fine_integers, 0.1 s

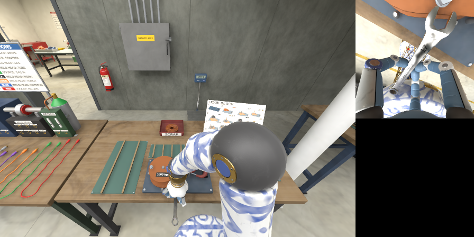R 303 150 66, 1 1 -100, -1 -100 -1, 11, tips 0 -23 134, 5 6 132, -7 6 131. Base. Camera 27 151 745, 80 0 -60, -1 -100 0
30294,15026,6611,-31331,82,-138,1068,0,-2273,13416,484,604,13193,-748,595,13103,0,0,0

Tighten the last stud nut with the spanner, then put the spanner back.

30318,15025,6643,-31330,86,-120,0,0,-1384,12923,-79,-31,12638,-316,131,12708,3,-5,0
